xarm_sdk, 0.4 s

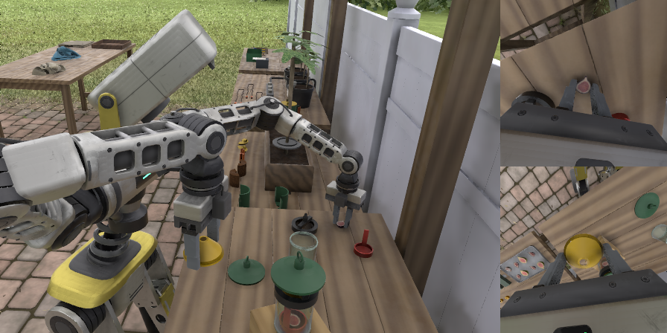R 311 -160 290, 0 0 -100, -1 100 0, 70. L 502 437 20, 0 0 -100, 96 -27 0, 27. Base. Camera 559 -666 726, -28 85 -44, 94 33 3
right.set_servo_cartesian([310.7, -159.7, 289.6, 180.0, 0.1, -179.6])
right.set_gripper_position(538)
left.set_servo_cartesian([502.5, 437.3, 19.7, 179.9, 0.0, 74.5])
left.set_gripper_position(206)
base.move(0.0, 0.0, 0.0)

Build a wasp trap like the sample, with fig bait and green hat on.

right.set_gripper_position(493)
left.set_servo_cartesian([502.7, 436.8, 26.7, 179.9, 0.0, 74.8])
left.set_gripper_position(193)
base.move(-0.1, 0.0, 0.0)
